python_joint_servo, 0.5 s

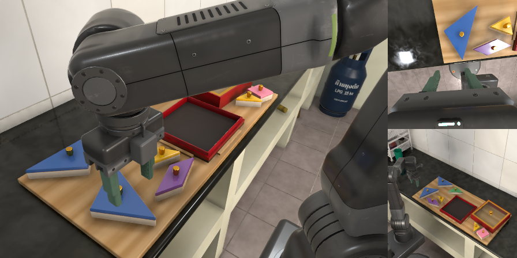R joints -40 10 96 0 75 40, 373 180 177, -1 0 -100, 0 -100 0, 61. Torso joints 494. Base. Camera 131 382 521, 43 -67 -60, -81 -58 6
arm.servo_j([-0.699, 0.168, 1.676, 0.006, 1.301, 0.697])
arm.gripper.move(0.061)
torso.move(0.494)
base.move(0.000, 0.000, 0.000)

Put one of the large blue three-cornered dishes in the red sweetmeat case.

arm.servo_j([-0.507, 0.369, 1.645, 0.004, 1.125, 0.505])
arm.gripper.move(0.036)
